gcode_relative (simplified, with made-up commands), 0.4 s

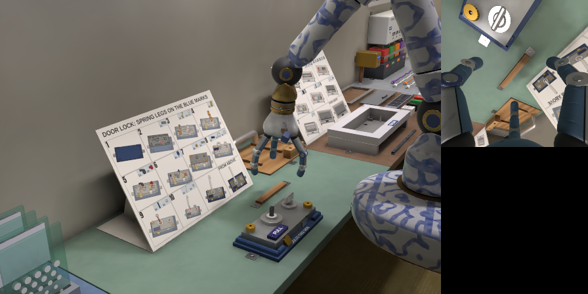R 439 1 929, 9 0 -100, 99 -6 9, 117, tips 0 -66 147, 58 33 147, -58 33 147. Base. Camera 68 1091 1426, 41 -84 -36, -90 -43 -2

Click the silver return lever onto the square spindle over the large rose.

G91 G1 X66.0 Y-87.9 Z-3.6 A-1.9 B-2.7 C8.5 S89.6
M100 (thumb) 0.0 8.7 0.1
M100 (index) -12.4 -7.0 0.0
M100 (middle) 11.0 -6.5 -0.1
